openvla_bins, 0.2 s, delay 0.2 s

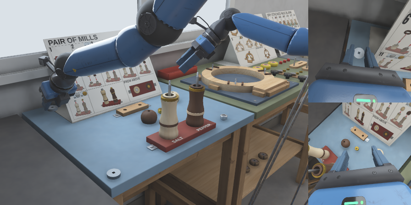R 100 -131 1025, -71 66 24, -4 -37 93, 70. L -336 4 949, -47 46 75, 74 -25 62, 32. Base. Camera 422, 0 -93 -38

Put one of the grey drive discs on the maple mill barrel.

128 123 126 128 128 128 191 128 123 126 128 128 128 0 128 128 128
